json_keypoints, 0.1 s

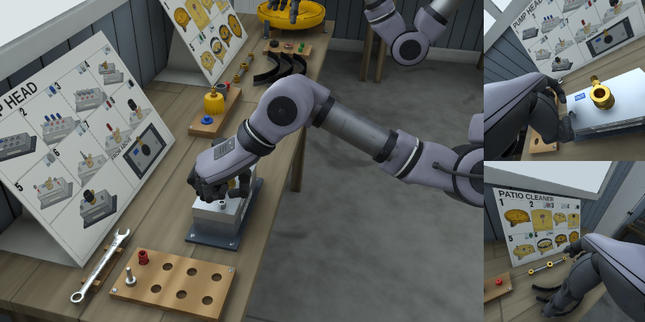R 554 -177 1076, 28 18 -94, 62 -78 3, 96, tips 15 -12 123, 26 105 124, 5 106 125, -16 106 122, -40 102 103. L 536 474 951, 0 0 -100, -96 -27 0, 14, tips 16 -26 108, 23 -66 109, 5 -44 74, -11 -40 66, -27 -38 59. Base. Camera 339 1052 1474, 21 -78 -59, -97 -26 0
{"right": {"points": [520.6, -198.2, 1189.7, 517.7, -131.3, 1074.4, 590.1, -221.8, 1078.4], "thumb": [15.0, -12.0, 123.1], "index": [25.9, 105.4, 124.4], "middle": [5.0, 106.3, 125.3], "ring": [-16.1, 106.2, 121.7], "little": [-39.7, 102.0, 103.2]}, "left": {"points": [535.3, 474.0, 1070.8, 519.4, 469.2, 950.8, 552.2, 478.5, 950.9], "thumb": [15.7, -25.8, 108.2], "index": [22.6, -66.2, 109.5], "middle": [5.0, -43.5, 73.9], "ring": [-11.3, -40.4, 66.0], "little": [-27.1, -37.7, 59.3]}, "base": [0.0, 0.0, 0.000]}

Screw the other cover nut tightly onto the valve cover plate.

{"right": {"points": [520.4, -198.3, 1189.6, 517.4, -131.4, 1074.4, 589.8, -221.9, 1078.3]}, "left": {"points": [534.7, 473.2, 1063.8, 518.2, 468.4, 943.8, 551.3, 479.0, 943.9], "thumb": [15.7, -24.8, 108.2], "index": [22.7, -66.0, 109.7], "middle": [5.0, -43.5, 75.0], "ring": [-11.4, -40.3, 65.4], "little": [-27.3, -37.6, 58.9]}, "base": [-0.1, -0.1, 0.000]}
